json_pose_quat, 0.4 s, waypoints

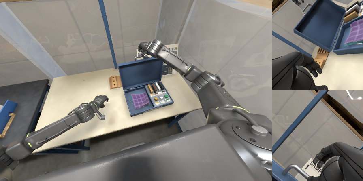R 691 -204 1161, 42 3 -91, 90 6 42, 27, tips 12 20 105, 20 59 105, 5 59 105, -8 34 55, -18 33 50. L 459 119 972, 26 1 -96, -82 52 -22, 26, tips 13 -20 104, 20 -58 105, 5 -59 105, -8 -34 55, -18 -33 50. Base. Head -15 55. Camera 124 -18 1542, 55 -14 -82, -25 -97 0
{"right": {"position": [0.691, -0.204, 1.161], "rotation": [0.149, 0.668, 0.712, 0.157], "gripper": 0.027, "thumb": [0.012, 0.020, 0.105], "index": [0.020, 0.059, 0.105], "middle": [0.005, 0.059, 0.105], "ring": [-0.008, 0.034, 0.055], "little": [-0.018, 0.033, 0.050]}, "left": {"position": [0.459, 0.119, 0.972], "rotation": [0.119, -0.484, 0.865, -0.059], "gripper": 0.026, "thumb": [0.013, -0.020, 0.104], "index": [0.020, -0.058, 0.105], "middle": [0.005, -0.059, 0.105], "ring": [-0.008, -0.034, 0.055], "little": [-0.018, -0.033, 0.050]}, "base": [0.000, 0.000, 0.000], "head": [-0.254, 0.959]}

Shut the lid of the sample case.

{"right": {"position": [0.705, -0.206, 1.130], "rotation": [0.149, 0.672, 0.708, 0.156], "gripper": 0.015, "thumb": [0.013, 0.029, 0.103], "index": [0.020, 0.053, 0.105], "middle": [0.005, 0.054, 0.105], "little": [-0.018, 0.033, 0.049]}, "left": {"position": [0.459, 0.120, 0.972], "thumb": [0.013, -0.019, 0.105], "index": [0.020, -0.059, 0.105]}}
